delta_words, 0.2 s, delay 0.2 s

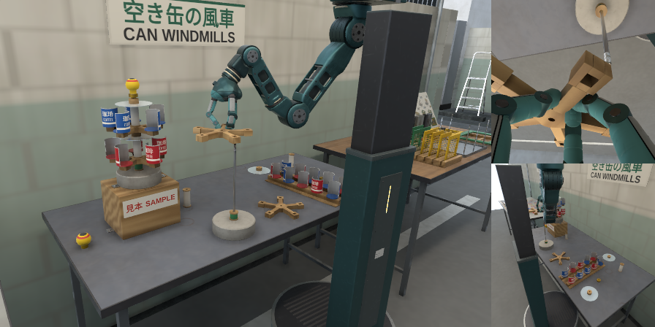R -54 261 1123, 3 93 -36, 100 -5 -7, 6, tips 0 -23 150, 5 3 153, -5 3 153. Base. Camera 643, 1 32 95, 100 -2 0

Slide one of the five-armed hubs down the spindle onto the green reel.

R right 27 down 13 away 47 tipaway 1 open 54t500541470i453473433m547473433 B500500500
